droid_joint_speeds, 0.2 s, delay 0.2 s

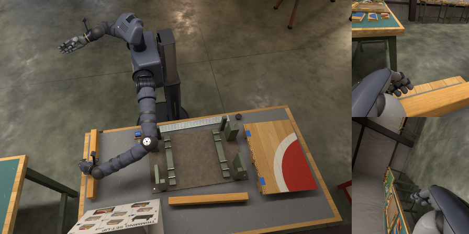R joints 67 51 -39 144 -147 84 -11, 497 -133 431, 67 74 9, 71 -59 -39, 96, tips 15 -12 123, 21 106 124, 4 106 125, -13 107 122, -28 104 102. L joints 17 78 -27 75 134 -56 -24, 494 469 70, -7 -64 -77, -100 10 0, 58, tips 15 -11 125, 21 -83 125, 4 -83 125, -12 -84 122, -27 -86 109. Torso joints 630. Base. Camera 32 1045 1339, -8 -50 -86, -97 23 -5

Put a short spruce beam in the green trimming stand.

[0.00, 0.00, 0.00, 0.00, 0.00, 0.00, 0.00, 0.00, 0.000, 0.000, 0.000, 0.000, 0.000, 0.000, 0.000, 0.000, 0.000, 0.000, 0.000, 0.000, 0.000, 0.000, 0.000, -0.05, -0.06, -0.01, -0.02, -0.01, 0.05, -0.05, 0.66, 0.000, -0.027, 0.000, 0.000, 0.032, 0.000, 0.000, 0.032, 0.000, 0.000, 0.032, 0.000, 0.000, 0.034, 0.001, 0.000, 0.000, 0.000, 0.00]
